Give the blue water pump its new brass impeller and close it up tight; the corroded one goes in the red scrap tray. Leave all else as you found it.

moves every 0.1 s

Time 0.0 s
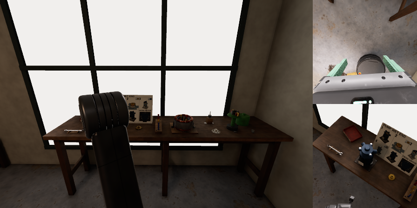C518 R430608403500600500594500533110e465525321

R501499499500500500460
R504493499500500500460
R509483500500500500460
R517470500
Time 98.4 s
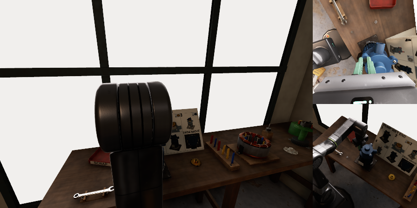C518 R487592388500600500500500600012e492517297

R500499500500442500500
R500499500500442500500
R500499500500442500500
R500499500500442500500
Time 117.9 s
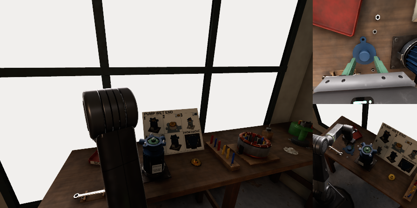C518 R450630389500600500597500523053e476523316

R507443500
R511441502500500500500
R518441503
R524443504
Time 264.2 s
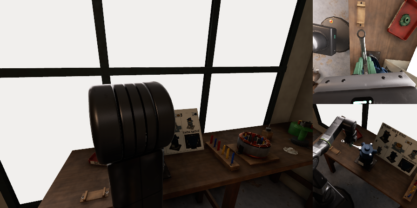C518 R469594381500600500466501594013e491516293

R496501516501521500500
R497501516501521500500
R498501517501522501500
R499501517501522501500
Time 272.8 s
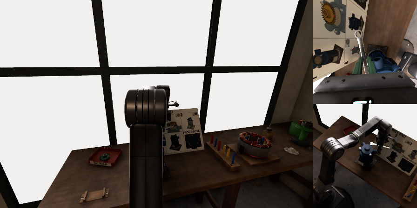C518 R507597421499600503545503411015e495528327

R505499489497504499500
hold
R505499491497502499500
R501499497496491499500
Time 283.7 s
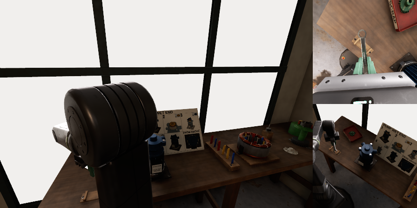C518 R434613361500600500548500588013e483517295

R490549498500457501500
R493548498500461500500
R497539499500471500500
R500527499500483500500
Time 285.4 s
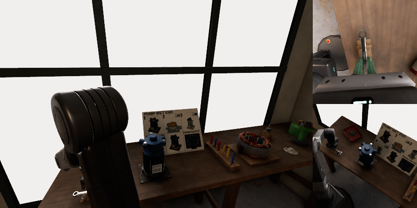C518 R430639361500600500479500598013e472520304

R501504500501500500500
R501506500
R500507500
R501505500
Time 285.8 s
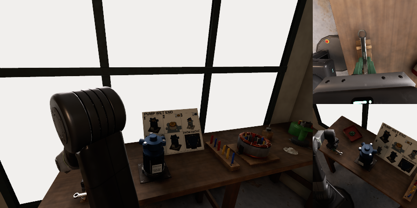C518 R429642361500600500479500598013e470521305

R501502500
hold
hold
R501500500500500500521
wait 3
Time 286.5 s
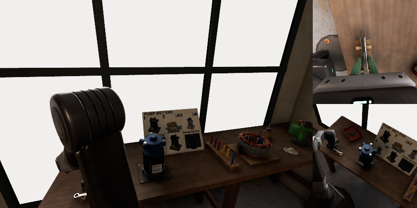C518 R430642361500600500479500598032e470521306

hold
hold
R500495499
R500486499
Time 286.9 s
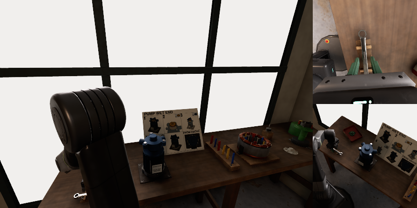C518 R430641361500600500479500598034e470521305

R501476500500500500540
R501466500500500500540
R500458500500500500540
R500452499500500500540
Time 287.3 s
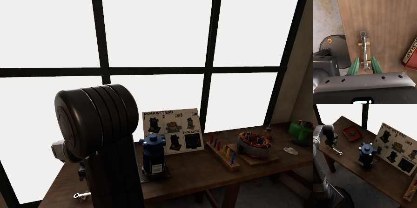C518 R429626361500600501479499598046e477519300

R501451499500500500540
R501455500500500500540
R501464500499500500536
R500473500
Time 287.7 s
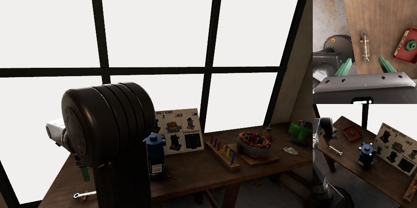C518 R430609361500600500479500598082e484517294

R500483500
hold
hold
hold
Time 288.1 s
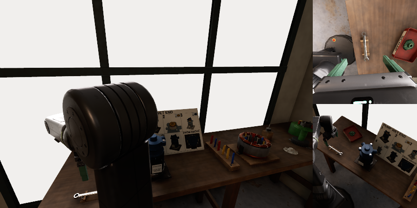C518 R429605361500600500479500598110e485517293

hold
hold
hold
hold
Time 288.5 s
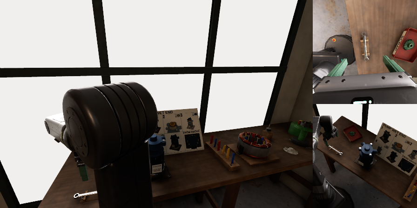C518 R429605361500600500479500598110e485517293

hold
hold
hold
hold
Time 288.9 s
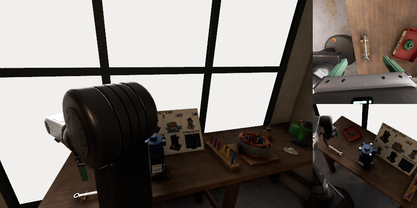C518 R429605361500600500479500598110e485517293

done
